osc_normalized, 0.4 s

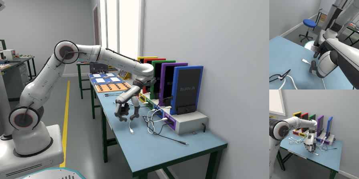R 513 -171 43, -3 -26 -97, -99 13 -1, 3, tips 24 48 155, 25 85 156, 9 61 105, -14 57 94, -30 55 85. Base. Camera 187 -812 452, 47 83 -30, 88 -48 2

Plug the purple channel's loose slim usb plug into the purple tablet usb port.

[0.013, -0.071, -0.048, 0.000, 0.002, -0.029, 0.95, 0.000, 0.000, 0.000, 0.009, 0.005, -0.004, 0.000, 0.000, 0.000, 0.000, 0.000, 0.000, 0.000, 0.000, 0.000, 0.000, 0.000, 0.000]
